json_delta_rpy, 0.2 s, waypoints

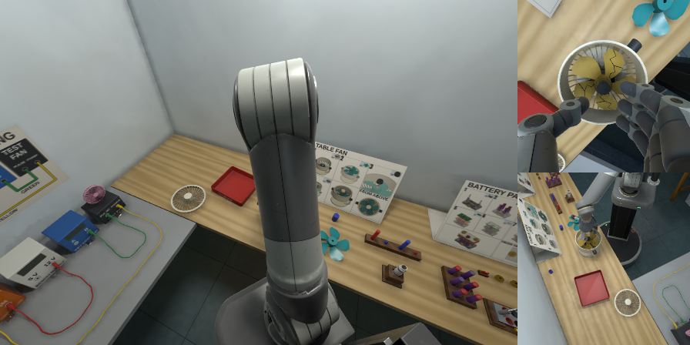R 429 -200 211, -5 1 -100, -97 25 5, 43, tips 0 -34 176, 30 32 178, 0 32 178, -30 32 178. Base. Head -27 46. Camera 12 120 890, 62 -31 -72, -45 -89 0

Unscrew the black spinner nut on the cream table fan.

{"arm": {"position": {"x": -0.3, "y": -0.5, "z": -6.6}, "rotation": {"roll": -0.1, "pitch": 0.1, "yaw": 0.1}, "thumb": {"thumb_x": 0.0, "thumb_y": 0.1, "thumb_z": 0.1}, "index": {"index_x": 0.0, "index_y": -0.4, "index_z": -0.4}, "middle": {"middle_x": 0.0, "middle_y": -0.6, "middle_z": -0.4}, "ring": {"ring_x": 0.0, "ring_y": 0.4, "ring_z": 0.1}}, "base": {"forward": 0.1, "left": 0.0, "turn_left": 0.0}}
